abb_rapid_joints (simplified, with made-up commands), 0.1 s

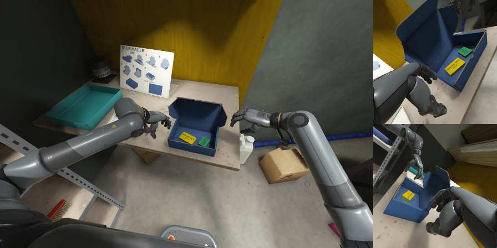R joints 12 40 -6 112 84 -64 -41, 560 -167 988, 20 38 -90, 41 81 43, 38, tips 17 19 123, 26 74 125, 6 74 125, -15 74 121. L joints 17 64 -33 126 49 -59 24, 521 191 949, 0 0 -100, -86 52 0, 67, tips 16 -5 124, 27 -89 125, 6 -89 124, -16 -88 121. Torso joints 704. Base. Head 8 48. Camera 129 11 1457, 66 9 -74, 14 -99 0
T_ROB_R: MoveAbsJ [12.0,39.8,-5.6,112.1,84.0,-64.3,-40.5], v10, fine, tool0;
T_ROB_R: g_MoveTo 37.9;
T_ROB_R: Set_thumb [16.8,19.4,123.5];
T_ROB_R: Set_index [26.0,73.6,124.9];
T_ROB_R: Set_middle [5.6,73.9,124.8];
T_ROB_R: Set_ring [-15.0,74.3,121.0];
T_ROB_L: MoveAbsJ [17.1,64.4,-32.5,126.5,48.6,-58.7,23.8], v10, fine, tool0;
T_ROB_L: g_MoveTo 67.1;
T_ROB_L: Set_thumb [16.5,-5.0,123.8];
T_ROB_L: Set_index [27.4,-88.7,124.6];
T_ROB_L: Set_middle [5.6,-88.7,124.3];
T_ROB_L: Set_ring [-16.3,-88.4,121.0];
Set_torso [704.1];
Set_base [0.0,0.0,0.0];
Set_head [8.1,48.0];

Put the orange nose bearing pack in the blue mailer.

T_ROB_R: MoveAbsJ [12.1,39.8,-5.7,112.0,84.0,-64.3,-40.5], v10, fine, tool0;
T_ROB_R: g_MoveTo 38.2;
T_ROB_R: Set_thumb [17.1,19.3,123.4];
T_ROB_R: Set_index [26.0,73.5,124.9];
T_ROB_R: Set_middle [5.6,74.5,125.0];
T_ROB_R: Set_ring [-15.3,74.7,120.9];
T_ROB_L: MoveAbsJ [14.4,68.7,-28.2,122.7,54.9,-54.8,18.9], v400, fine, tool0;
T_ROB_L: g_MoveTo 66.9;
T_ROB_L: Set_thumb [16.5,-4.9,123.9];
T_ROB_L: Set_index [27.7,-88.4,124.6];
T_ROB_L: Set_middle [5.6,-88.9,124.3];
T_ROB_L: Set_ring [-16.3,-88.3,121.0];
Set_base [0.1,0.0,0.0];
